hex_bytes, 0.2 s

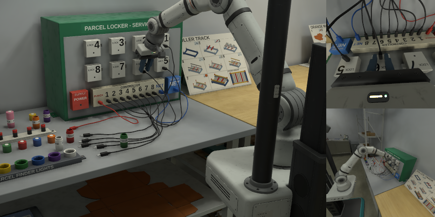R -73 424 1747, -26 88 40, -83 0 -55, 21. Base. Camera 618, 1 33 95, 100 -2 0

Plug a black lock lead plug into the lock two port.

8EE8716BB7CA81A787CF7800800800
